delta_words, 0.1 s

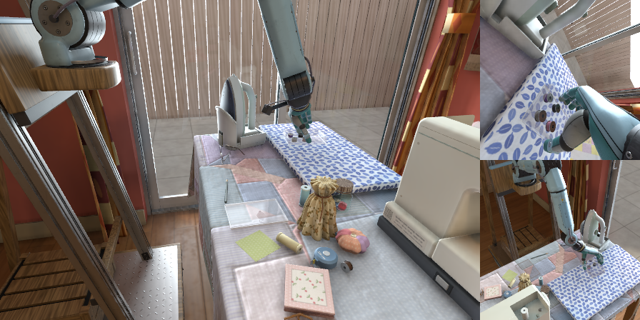R 228 339 897, 45 89 3, -8 0 100, 84, tips 15 -2 124, 21 97 125, 4 97 125, -12 91 122, -27 91 108. Camera 431, 0 44 90, 100 -1 0

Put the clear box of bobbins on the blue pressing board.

R right 49 down 8 away 22 tipaway 0 close 15t500514501i500493501m500495500r500500500l500502499
